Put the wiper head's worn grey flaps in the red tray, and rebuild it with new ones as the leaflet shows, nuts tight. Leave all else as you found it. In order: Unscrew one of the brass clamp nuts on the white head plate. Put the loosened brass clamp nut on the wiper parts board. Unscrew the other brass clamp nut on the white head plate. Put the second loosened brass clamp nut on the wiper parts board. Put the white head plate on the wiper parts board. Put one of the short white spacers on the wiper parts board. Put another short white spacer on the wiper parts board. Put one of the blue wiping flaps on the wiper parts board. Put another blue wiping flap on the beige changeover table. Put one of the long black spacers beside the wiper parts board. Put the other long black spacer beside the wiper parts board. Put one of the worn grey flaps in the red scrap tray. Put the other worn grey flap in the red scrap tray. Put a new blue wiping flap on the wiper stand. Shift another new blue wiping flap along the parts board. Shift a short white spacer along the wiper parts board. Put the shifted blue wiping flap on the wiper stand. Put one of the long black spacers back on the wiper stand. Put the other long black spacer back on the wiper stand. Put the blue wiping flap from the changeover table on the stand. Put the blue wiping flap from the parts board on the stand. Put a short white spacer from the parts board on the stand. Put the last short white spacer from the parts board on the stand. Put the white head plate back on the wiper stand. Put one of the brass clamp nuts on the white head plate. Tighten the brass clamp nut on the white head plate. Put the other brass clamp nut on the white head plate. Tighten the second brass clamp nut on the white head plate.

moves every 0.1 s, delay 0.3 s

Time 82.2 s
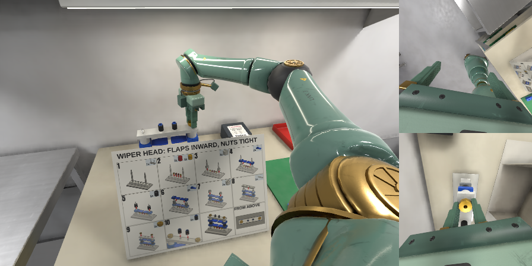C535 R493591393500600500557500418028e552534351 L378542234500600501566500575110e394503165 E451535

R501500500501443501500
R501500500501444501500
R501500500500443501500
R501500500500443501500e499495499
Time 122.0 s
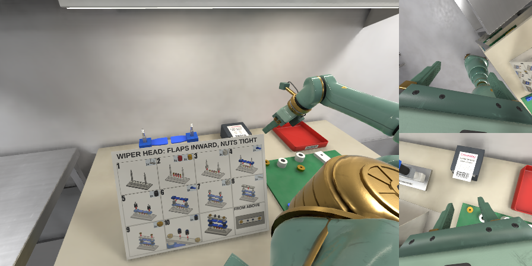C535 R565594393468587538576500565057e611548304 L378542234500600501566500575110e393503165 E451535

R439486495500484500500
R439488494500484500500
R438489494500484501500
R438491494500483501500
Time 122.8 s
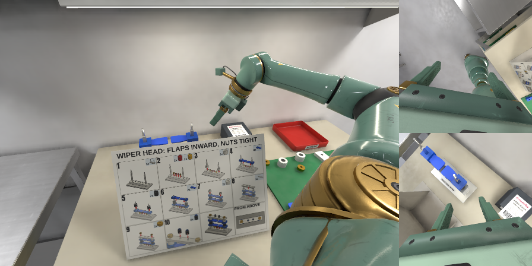C535 R508581388453587516533500594062e589541334 L379541234500600501566500575110e394502165 E451535

R438499494500484501497e453490523
R439500495501484501500
R440502495501484501500
R442504495500485501500
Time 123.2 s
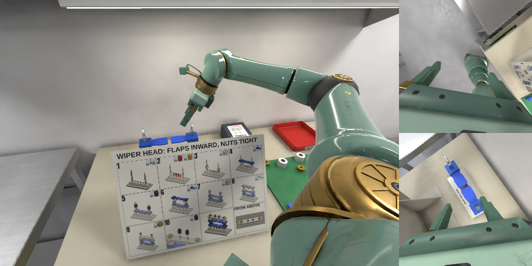C535 R481581386451587504509501600063e569538346 L378542234500600501566500575110e393503165 E451535

R447506495500486500500
R460506496501489500500
R473504498501493501500
R488502500
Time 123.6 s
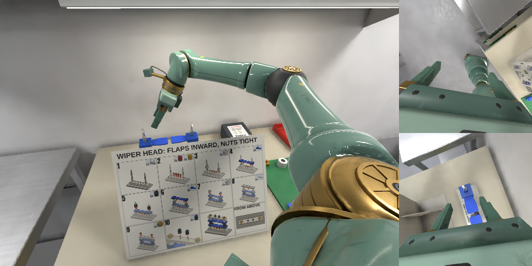C535 R456583384451587492486501599064e544537352 L378542234500600501566500575110e394503165 E451535

hold
R501500501
hold
hold
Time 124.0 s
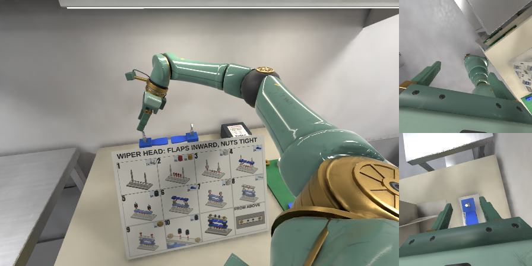C535 R448584384451587489479501598064e536538352 L378542234500600501566500575110e394503165 E451535

hold
hold
hold
hold
R501512499
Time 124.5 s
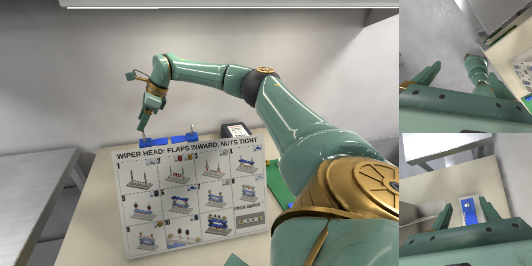C535 R448584384451587490479500598064e537538352 L378542234500600501566500575110e394503165 E451535

R501526499
R501538500
R500542500
R500535500
R501524500
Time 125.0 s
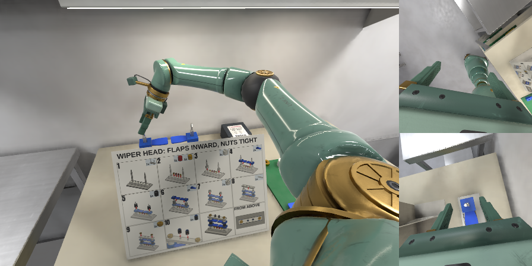C535 R448590384451587490479500598064e537541352 L378542234500600501566500575110e394503165 E451535

R501512499
hold
hold
R501499500500500500460
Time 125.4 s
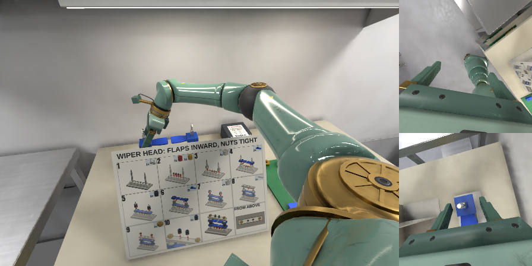C535 R449605384451587489479500598064e536548352 L378542234500600501566500575110e394503165 E451535

R501499500500500500460
R500499500500500500460
R500499500500500500490
R500499500500500500490
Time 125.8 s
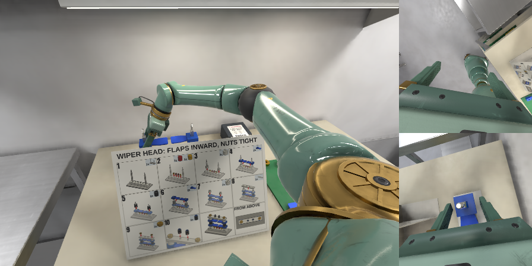C535 R449606384451587490479500598062e536548352 L378542234500600501566500575110e394503165 E451535

R500499501500500500490
hold
hold
hold
hold
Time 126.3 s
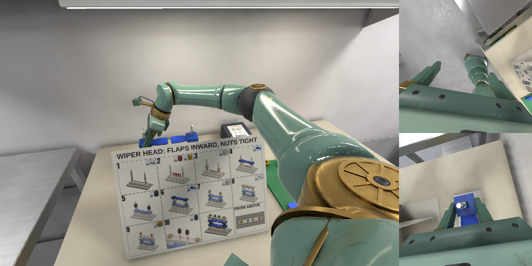C535 R449606384451587489479501598043e536548352 L378542234500600501566500575110e393503165 E451535

hold
R500487501
R500474501
R500462501
R501454501
R503451501501500500500
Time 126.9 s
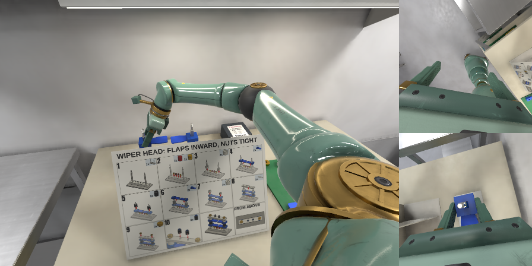C535 R449601384452587489479501598043e536546352 L378542234500600501566500575110e394503165 E451535

R508453501501499500500
R520461504500498500500
R534472508499497500500
R548485511499497500500
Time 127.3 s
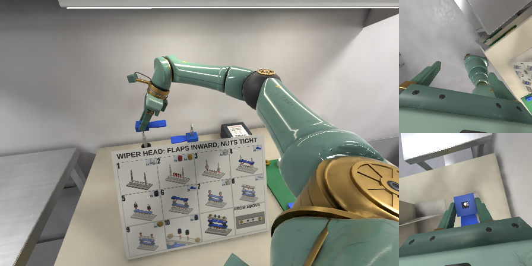C535 R449583384451587490479500598043e537539352 L378542234500600501566500575110e394503165 E451535

R557496512500497500500
R561506509500496500500
R561512506500496500500
R560516504500496499500
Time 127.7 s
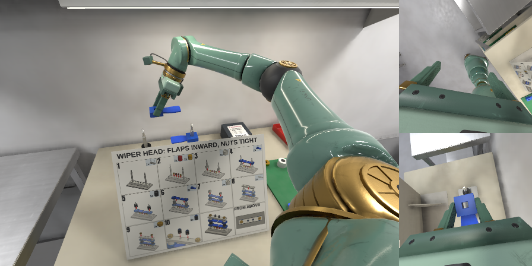C535 R466573388451587488476500597043e547534351 L378542234500600501566500575110e394503165 E451535

R560519501499496499500
R559522498499496500500
R558523495499496500500
R557524492500496499500
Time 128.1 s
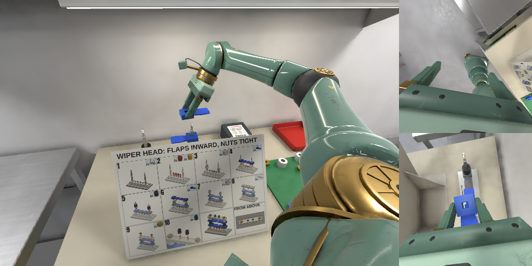C535 R495579390452587485470499595043e570538346 L378542234500600501566500575110e394503165 E451535

R556525489500496499500
R555525487500496500500
R554526485500496500500e529505476
R553527482500496499500e527507475 Le500500500
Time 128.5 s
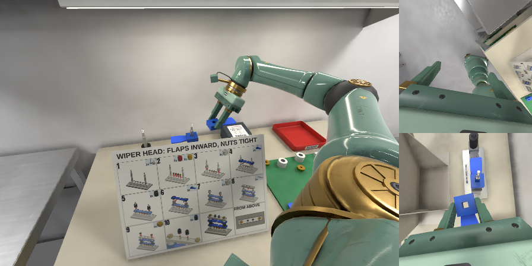C535 R520590387453587482464500593043e586541337 L378542234500600501566500575110e393503165 E451535

R551526480499496500500e524506475
R550526478499496500500e522503474
R551528475500496499500e521501474
R549527473500496499500e520503473
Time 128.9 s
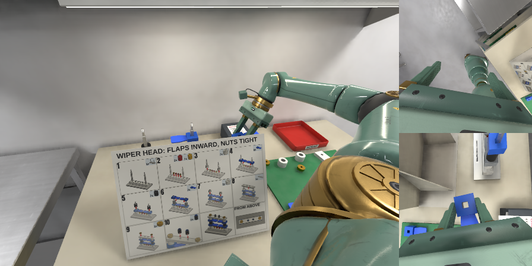C535 R540600380454587480459499591043e595543328 L379542234500600501566500575110e394503165 E451535

R547527472500497500500
R544525472500497500500
R540523473500497499500
R530517478
